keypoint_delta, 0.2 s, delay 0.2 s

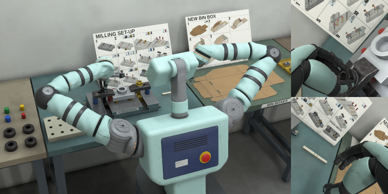R 242 932 1418, 0 100 1, -15 -1 99, 38, tips 13 14 104, 21 64 105, 5 65 105. L -153 1005 1399, 0 100 0, 28 0 -96, 21, tips 17 -24 104, 20 -56 105, 4 -58 106. Base. Camera 1135, 2 60 80, 100 -4 0

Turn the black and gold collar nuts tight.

R500500500499500505500500496t499500500i500500500m500500500 L499501501501501494500501503t500501500i500498500m499498500 B500500500
